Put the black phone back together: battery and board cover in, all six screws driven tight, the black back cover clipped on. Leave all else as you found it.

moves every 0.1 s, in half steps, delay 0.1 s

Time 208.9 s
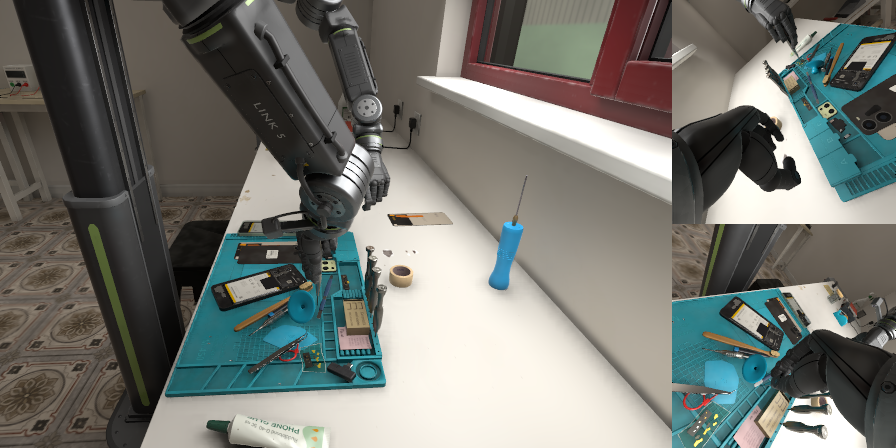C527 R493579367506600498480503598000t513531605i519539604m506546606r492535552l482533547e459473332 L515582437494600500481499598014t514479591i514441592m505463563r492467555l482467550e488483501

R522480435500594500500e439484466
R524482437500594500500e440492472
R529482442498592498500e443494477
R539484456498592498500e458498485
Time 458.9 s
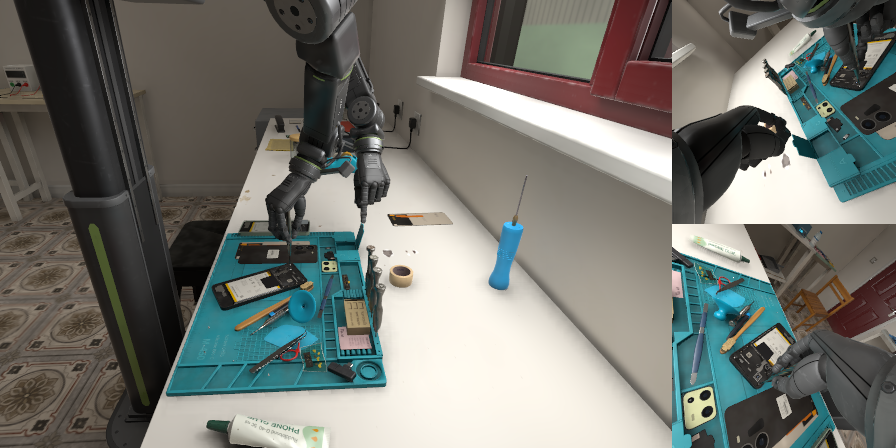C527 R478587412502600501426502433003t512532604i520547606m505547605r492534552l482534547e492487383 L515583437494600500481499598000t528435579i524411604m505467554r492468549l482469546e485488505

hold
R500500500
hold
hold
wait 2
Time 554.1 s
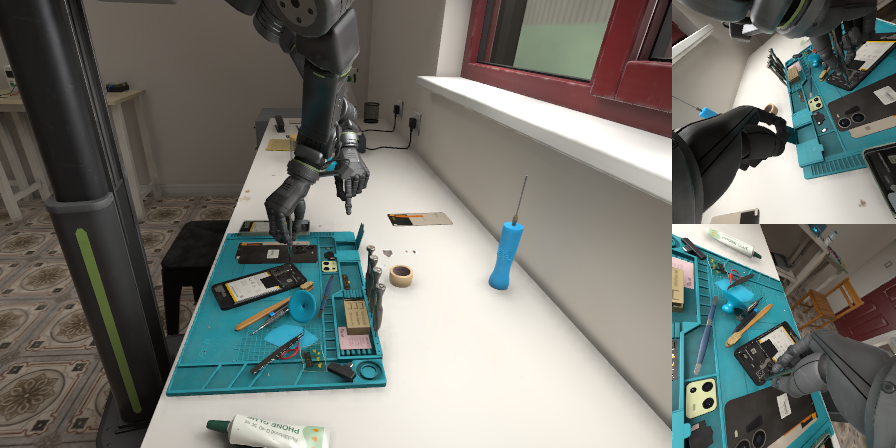C527 R479588412503600507431507428003t512532605i520547606m505548605r492534552l482534547e492485383 L506583447495600499462499592000t528435579i524411604m505467554r492468549l482469546e462491510

R498502500500508498500l500501498
R496502499500516498500t501507498
R496500499500532500500r500501499
R498500500500544500500r500501499
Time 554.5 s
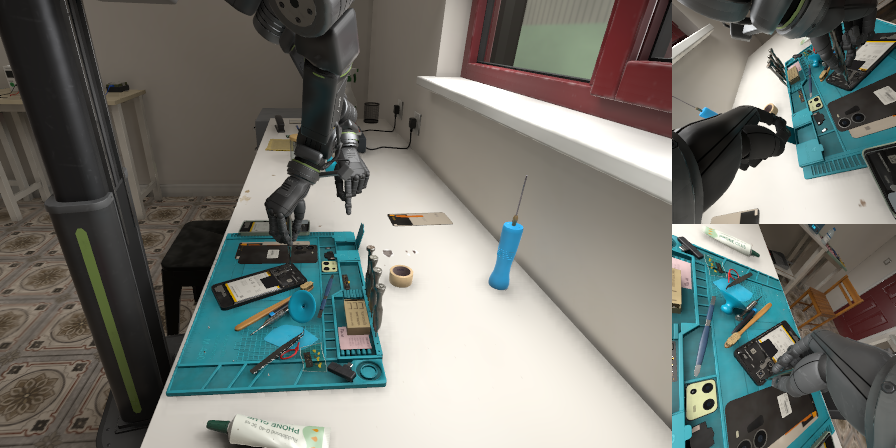C527 R478588412504600507427508432002t512532605i520546605m506547605r491534550l482534545e491485382 L505583447495600499462499592000t528435579i524411604m505467554r492468549l482469546e462491510

R498500500500560500500
R498500500500570500500
R498500500500578500500
R498500500500582500500e483500457
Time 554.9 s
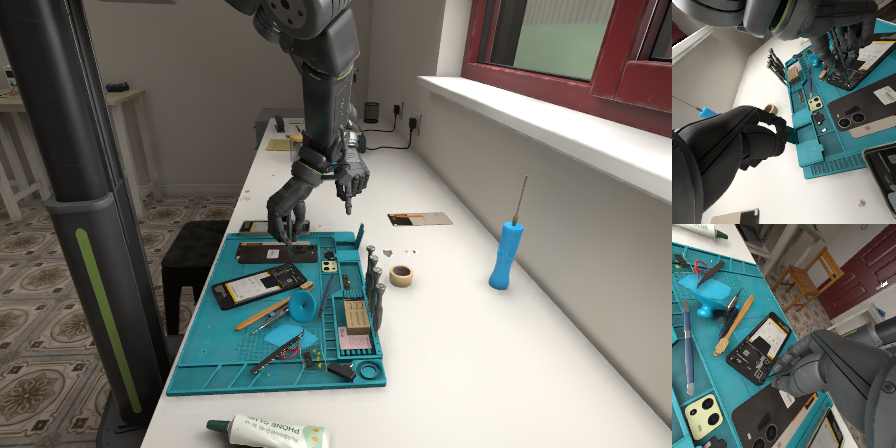C527 R479588412506600506409507458002t512532605i520546605m506547605r491535549l482535545e489486376 L506583447495600499462499592000t528435579i524411604m505467554r492468549l482469546e462491510

R498500500500584500500
R498500500500586500500
R498500500500586500500
R498500500500586500500
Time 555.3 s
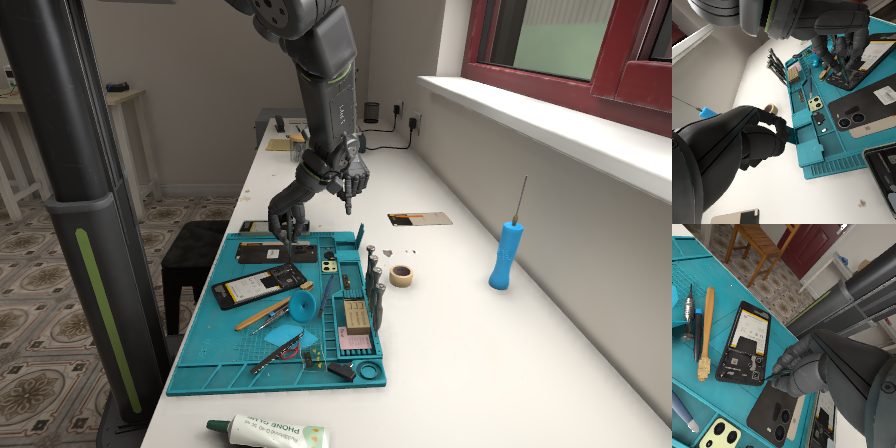C527 R479588412507600502400507503002t512532605i520546605m506547605r491535549l482535545e485485368 L506583447495600499462499592000t528435579i524411604m505467554r492468549l482469546e462491510

R498500500500586500500e473496453
R498500500500586500500
R498500500500586500500
R496500499500584500500
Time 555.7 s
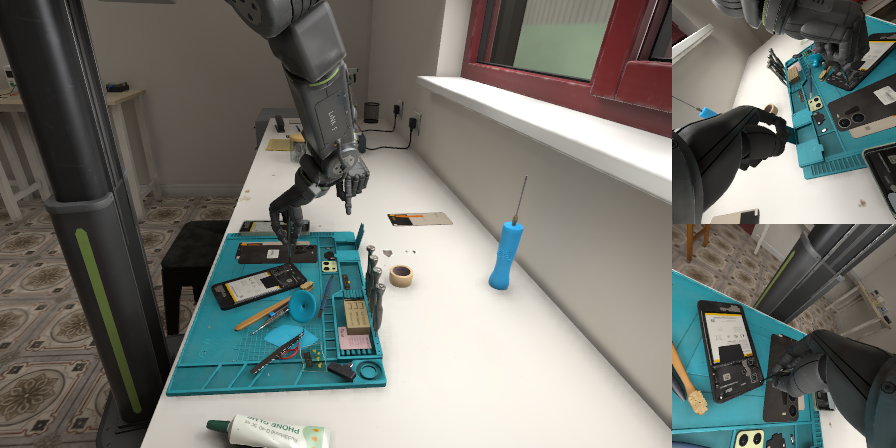C527 R479588412508600498413507548002t512532605i520546605m506547605r491535549l482535545e481485360 L506583447495600499462499592000t528435579i524411604m505467554r492468549l482469546e462491510

R496500499500584500500
R496500499500584498500e475492464
R496500499500578498500
R496500501502570498500
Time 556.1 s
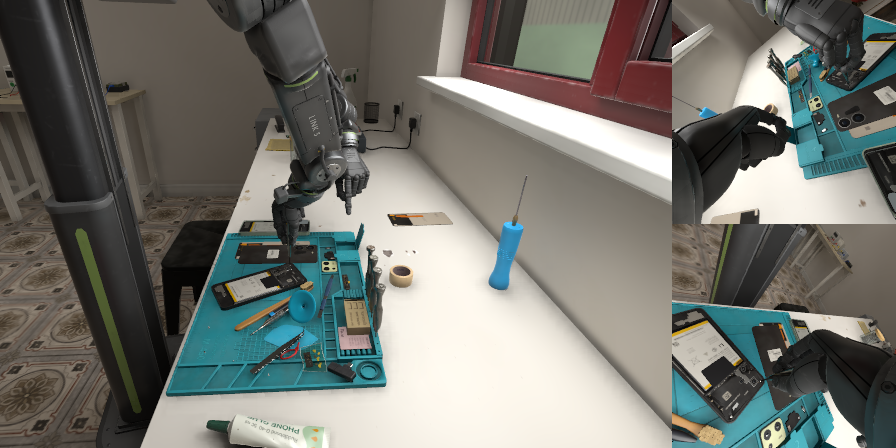C527 R478588411506600495443508582002t512532605i520546605m506547605r491535549l482535545e477483354 L505583446495600499462499592000t528435579i524411604m505467554r492468549l482469546e462491510

R496500501502556500500
R498500502502544500500
R498500502500532500500
R498500502500524500500e510492504
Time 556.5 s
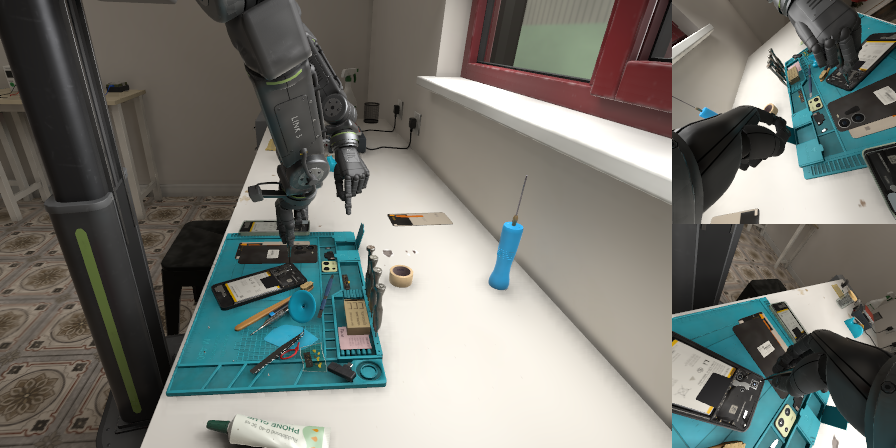C527 R478588411504600494471507595002t512532605i520546605m506547605r491535549l482535545e475482352 L505583447495600499462499592000t528435579i524411604m505467554r492468549l482469546e462491510

hold
hold
hold
hold
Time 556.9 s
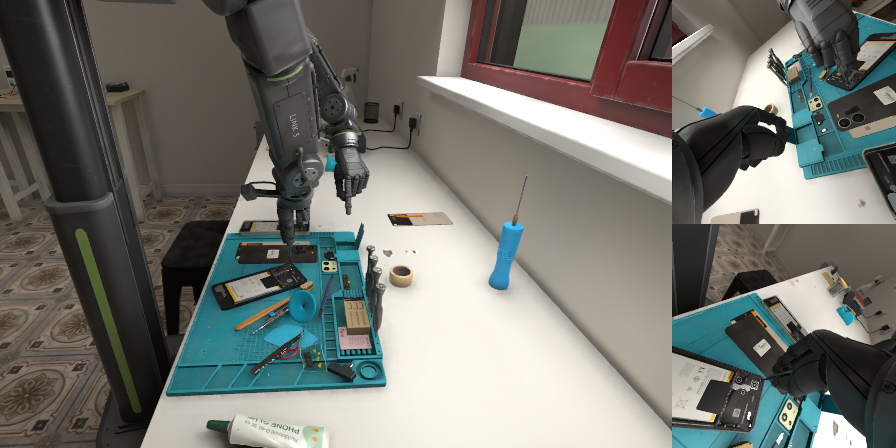C527 R478588411504600494479507598002t512532605i520546605m506547605r491535549l482535545e476481352 L505583447495600499462499592000t528435579i524411604m505467554r492468549l482469546e462491510

hold
hold
R495500503500500500500
hold
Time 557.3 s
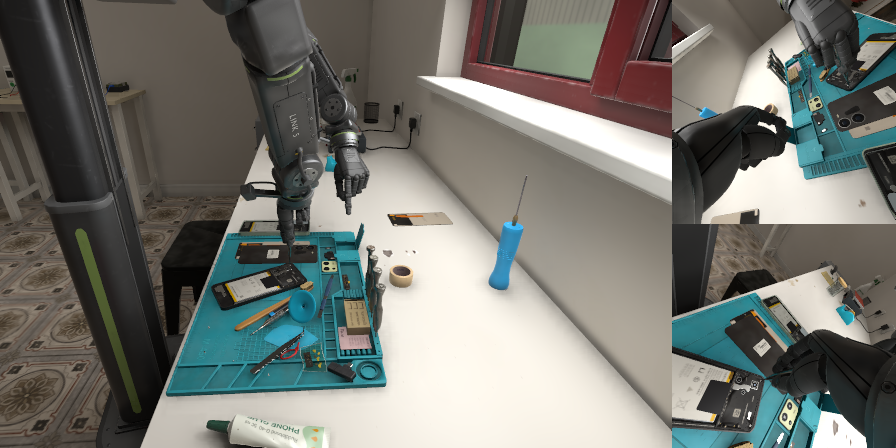C527 R478588411504600494479507598002t512532605i520546605m506547605r491535549l482535545e476481352 L505583446495600499462499592000t528435579i524411604m505467554r492468549l482469546e462491510

hold
R498500502
R498500502500502500500
R498500502498508500500
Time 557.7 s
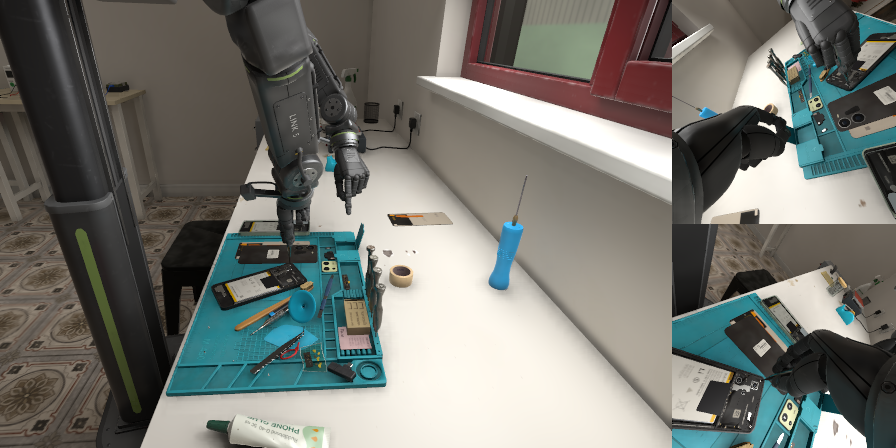C527 R478588411504600494479507598002t512532605i520546605m506547605r491535549l482535545e476481352 L505583447495600499462499592000t528435579i524411604m505467554r492468549l482469546e462491510

R496500501498514500500e506496503
R496500501500516500500
R493500503500518500500e482510487
R495500503500518500500
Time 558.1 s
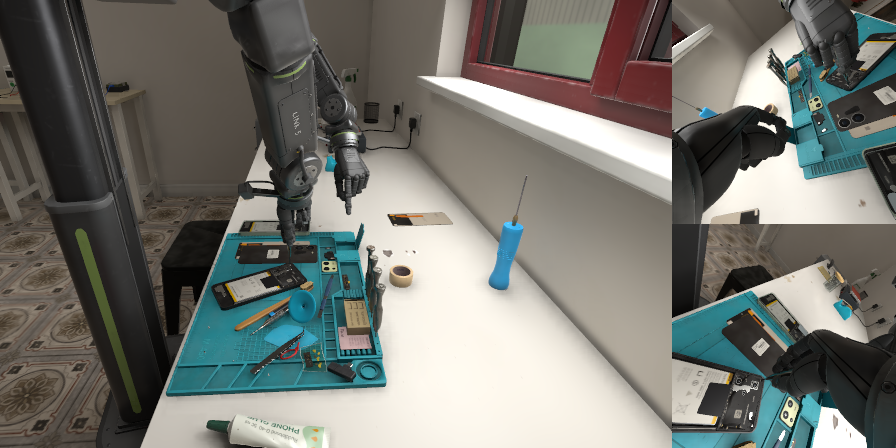C527 R478588411503600493486507599002t512532605i520546605m506547605r491535549l482535545e476481352 L506583447495600499462499592000t528435579i524411604m505467554r492468549l482469546e462491510

R495500503500518498500
R496500501500520498500
R496500501500520498500
R498500502500520500500
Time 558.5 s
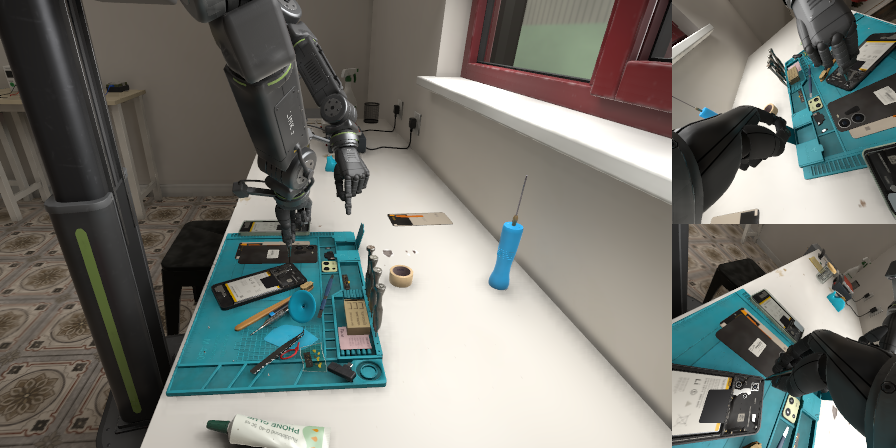C527 R478588411502600493497507600002t512532605i520546605m506547605r491535549l482535545e469484348 L505583446495600499462499592000t528435579i524411604m505467554r492468549l482469546e463491510

R498500502500518500500
R498500502500518500500
R496500499498520500500
R496500501500522500500
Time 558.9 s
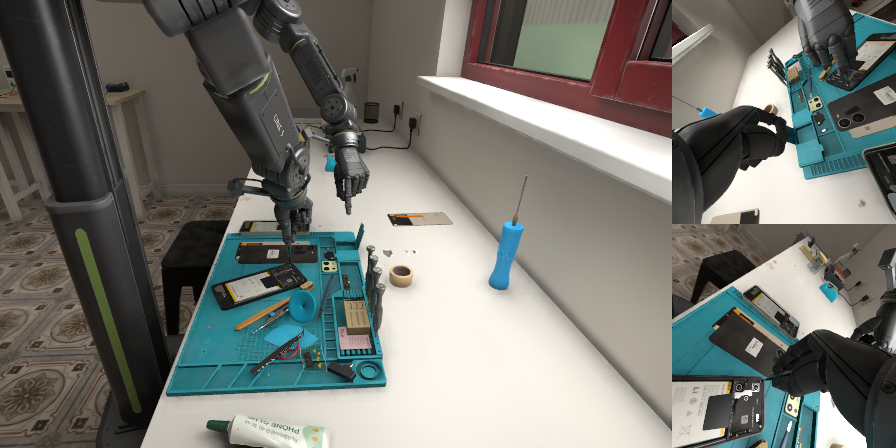C527 R478588411501600493507507599002t512532605i520546605m506547605r491535549l482535545e463487345 L505583447495600499462499592000t528435579i524411604m505467554r492468549l482469546e463491510

R496500501500530498500
R498500502500540498500
R496502501500552498500
R498500502500564500500
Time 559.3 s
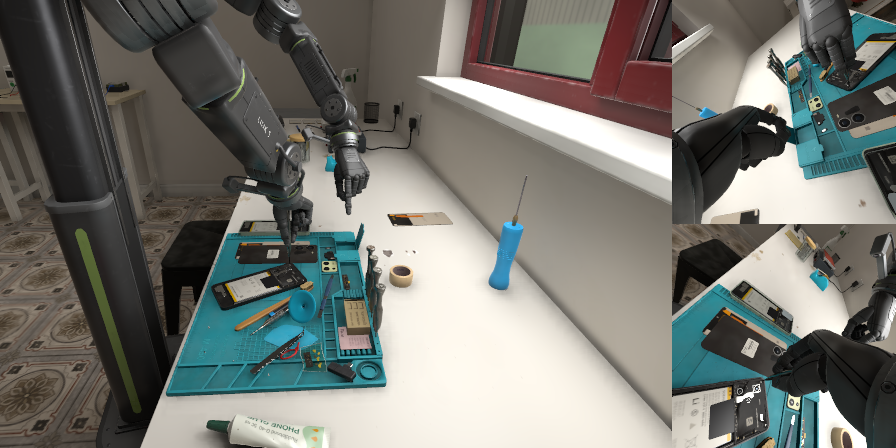C527 R478588412500600493524507597002t512532605i520546605m506547605r491535549l482535545e453491343 L505583446495600499462499592000t528435579i524411604m505467554r492468549l482469546e463491510

R498500500498574500500
R498500500498580500500
R498500498498580498500
R498500498498574498500
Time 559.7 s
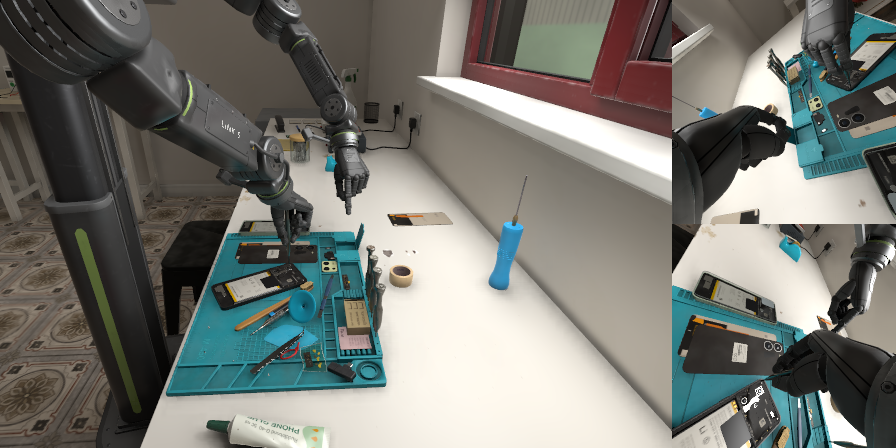C527 R477588412496600493559508580002t512532605i520546605m506547605r491535549l482535545e435499344 L505583447495600499462499592000t528435579i524411604m505467554r492468549l482469546e462491510

R499500496498562498500
R498500498498548498500
R498500500498532498500
hold
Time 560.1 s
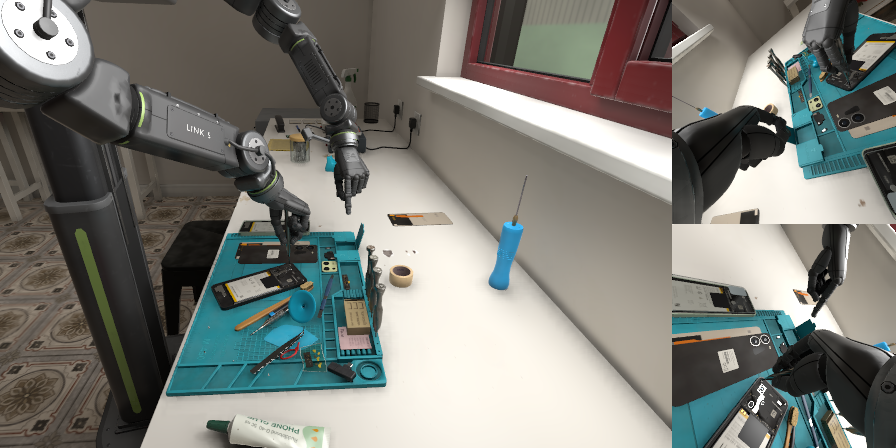C527 R477588412495600494582508556002t512532605i520546605m506547605r491535549l482535545e422505349 L505583447495600499462499592000t528435579i524411604m505467554r492468549l482469546e462491510

hold
hold
R498500502500502500500
hold
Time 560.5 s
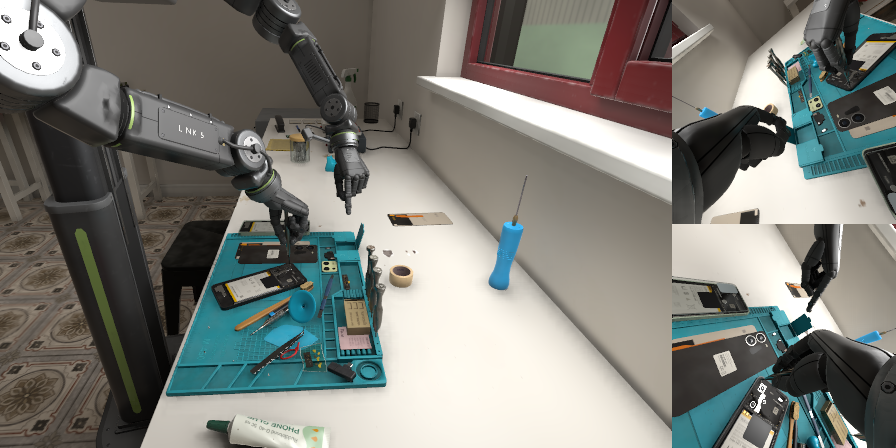C527 R477588412495600494585507552002t512532605i520546605m506547605r491535549l482535545e420505350 L505583446495600499462499592000t528435579i524411604m505467554r492468549l482469546e462491510

hold
hold
hold
hold
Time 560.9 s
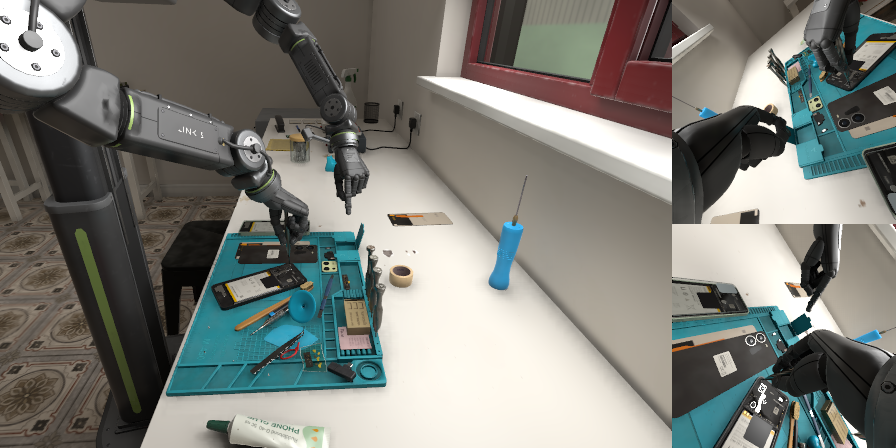C527 R477588412495600494585507551002t512532605i520546605m506547605r491535549l482535545e420505350 L505583446495600499462499592000t528435579i524411604m505467554r492468549l482469546e462491510

hold
Ri500498499
Rt501506498m499498499
Rr500500501
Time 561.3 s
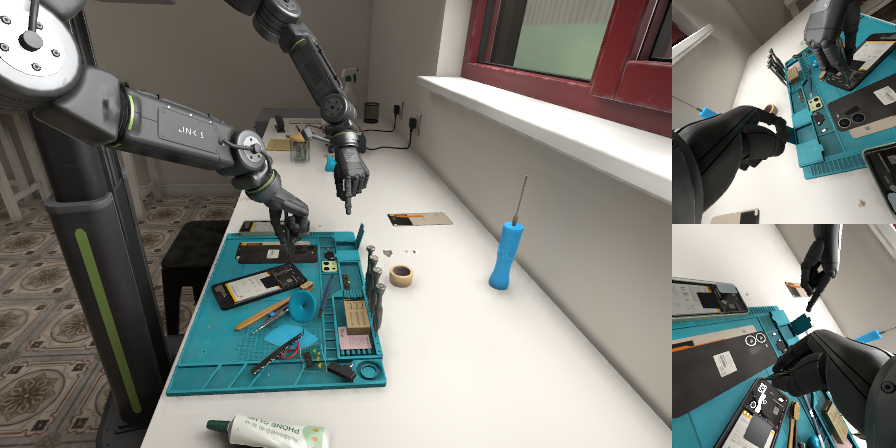C527 R477588412495600494585507552002t512532605i520546605m506547605r491535549l482535545e420505350 L505583447495600499462499592000t528435579i524411604m505467554r492468549l482469546e462491510

Rt501505498l501499501
Ri500499500
Rt501505499m500499500
Rr500499501
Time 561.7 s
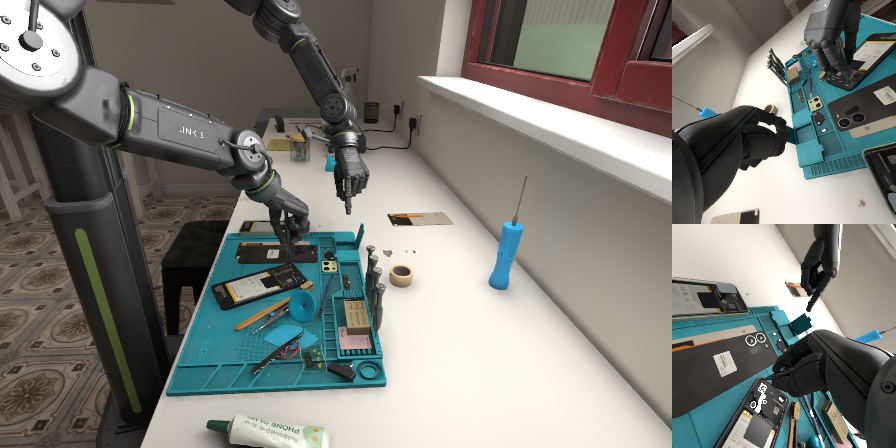C527 R477588412495600494585508552002t513532604i520547605m505547605r491535550l482534546e420505350 L505583447495600499462499592000t528435579i524411604m505467554r492468549l482469546e462491510

hold
Rl500500501
hold
hold
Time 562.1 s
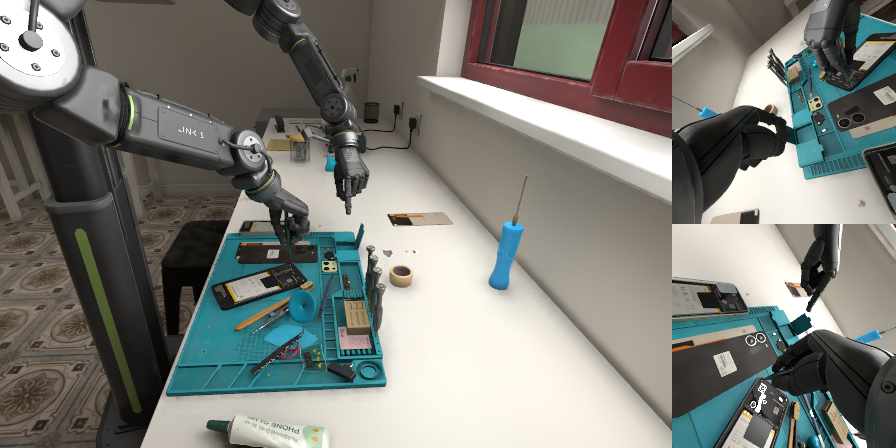C527 R477588412495600494585508552002t513532605i521547606m505548606r492534551l482533546e420505350 L505583447495600499462499592000t528435579i524411604m505467554r492468549l482469546e462491510

R498496500
R498494500
R498490500
R498488502500496500500
